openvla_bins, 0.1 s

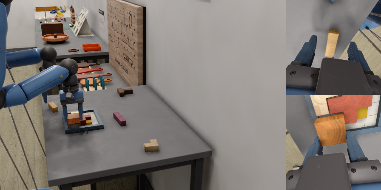R -299 97 1374, 1 93 36, 95 -12 29, 52. L -438 18 1565, 1 93 36, -85 19 -49, 69. Base. Camera 653, 0 -93 -36

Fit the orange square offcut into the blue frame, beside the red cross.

128 131 129 128 128 128 116 128 131 129 128 128 128 115 128 128 128
